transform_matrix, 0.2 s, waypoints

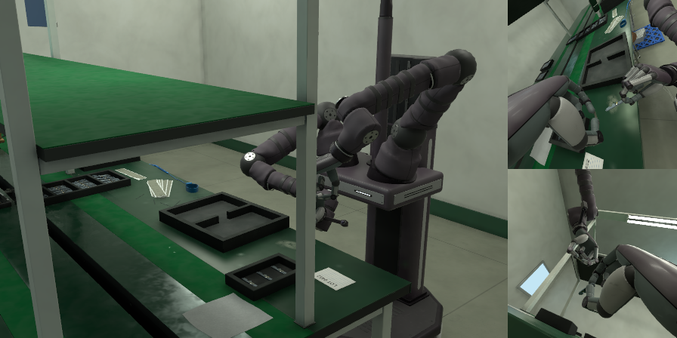R 528 210 83, 83 56 -5, 4 3 100, 0, tips 18 33 121, 17 48 123, 7 38 65, -9 36 57, -23 36 52. L 557 274 157, -1 -3 -100, -53 85 -2, 3, tips 17 -28 121, 17 -55 123, 7 -37 68, -9 -35 59, -22 -35 53. Camera 1544 1262 671, -58 -76 -29, -79 61 -2
right matrix: -0.559 0.041 0.828 0.528 0.829 0.027 0.558 0.210 0.001 0.999 -0.049 0.083; gripper: 0.000; thumb: 0.018 0.033 0.121; index: 0.017 0.048 0.123; middle: 0.007 0.038 0.065; ring: -0.009 0.036 0.057; little: -0.023 0.036 0.052
left matrix: -0.846 -0.534 -0.005 0.557 -0.534 0.845 -0.027 0.274 0.019 -0.020 -1.000 0.157; gripper: 0.003; thumb: 0.017 -0.028 0.121; index: 0.017 -0.055 0.123; middle: 0.007 -0.037 0.068; ring: -0.009 -0.035 0.059; little: -0.022 -0.035 0.053

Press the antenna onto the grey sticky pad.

right matrix: -0.541 0.005 0.841 0.541 0.841 -0.001 0.541 0.218 0.004 1.000 -0.004 0.091; thumb: 0.019 0.048 0.115; index: 0.021 0.032 0.112; ring: -0.009 0.035 0.058; little: -0.023 0.035 0.052
left matrix: -0.844 -0.535 -0.041 0.550 -0.534 0.845 -0.043 0.235 0.058 -0.015 -0.998 0.128; gripper: 0.000; thumb: 0.017 -0.031 0.120; index: 0.018 -0.051 0.121
